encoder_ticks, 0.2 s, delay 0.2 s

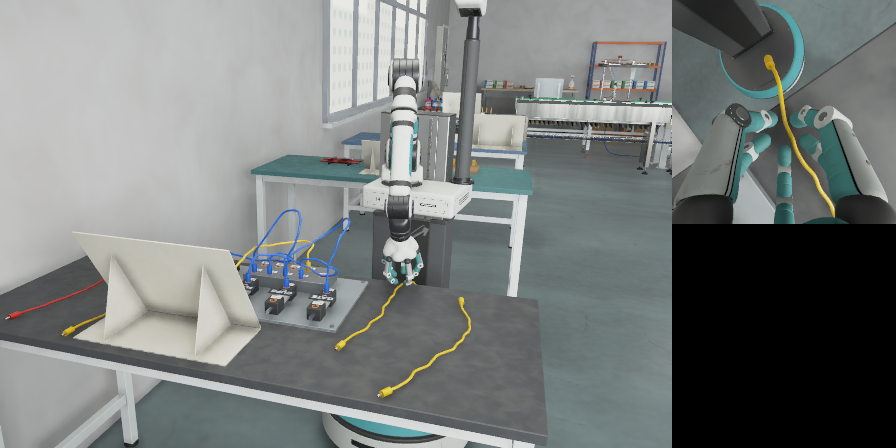R joints -19 34 120 5 45 6, 402 132 857, -32 -4 -95, 94 14 -32, 38, tips 0 -27 146, 24 -8 146, 17 23 147, -15 21 146, -24 -8 146. Torso joints 704. Base. Camera 1932 648 1499, -86 -42 -29, -44 90 1
1837,2433,3412,2107,2554,2117,38,0,-27,146,24,-8,146,17,23,147,-15,21,146,-24,-8,146,704,0,0,2048

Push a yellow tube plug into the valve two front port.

1784,2333,3576,2135,2430,2177,41,0,-28,146,26,-9,147,17,23,147,-16,23,146,-27,-9,146,704,0,0,2048
